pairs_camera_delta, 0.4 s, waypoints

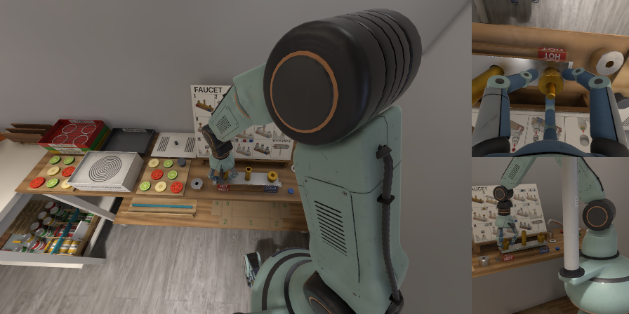R -51 71 684, 0 57 82, -89 -38 27, 46, tips 0 -31 146, 27 16 146, -28 15 147. Base. Camera 689, 0 -57 -82

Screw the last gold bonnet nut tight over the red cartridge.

position x=+0 y=+0 z=+0 rotation rx=-0.5 ry=-28.4 rz=-41.1 grip=+1 thumb thumb_x=+0 thumb_y=+0 thumb_z=+0 index index_x=+0 index_y=+0 index_z=+0 middle middle_x=+0 middle_y=+0 middle_z=+0 | base forward=+0 left=+0 turn_left=+0.0
